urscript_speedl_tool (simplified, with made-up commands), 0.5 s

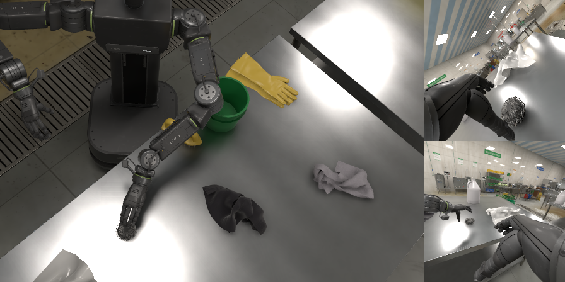R -323 1586 828, 57 81 -11, 1 -14 -99, 81, tips 13 -10 103, 18 89 104, 3 90 105, -11 90 102, -24 88 86. L -49 1727 577, -7 90 -44, 33 44 84, 81, tips 13 10 103, 18 -89 104, 3 -90 105, -11 -90 102, -24 -88 86. Camera 1811, 12 89 45, 99 -13 0

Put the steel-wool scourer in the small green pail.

right: speedl(in_tool([0.000, 0.000, 0.000, 0.00, 0.00, 0.00]), a=5)
right: rq_move(0)
right: set_thumb([0.000, 0.000, 0.000])
right: set_index([0.000, 0.000, 0.000])
right: set_middle([0.000, 0.000, 0.000])
right: set_ring([0.000, 0.000, 0.000])
right: set_little([0.000, 0.000, 0.000])
left: speedl(in_tool([0.014, -0.007, 0.047, -0.17, -0.28, 0.59]), a=5)
left: rq_move(0)
left: set_thumb([0.000, 0.000, 0.000])
left: set_index([0.000, 0.000, 0.000])
left: set_middle([0.000, 0.000, 0.000])
left: set_ring([0.000, 0.000, 0.000])
left: set_little([0.000, 0.000, 0.000])
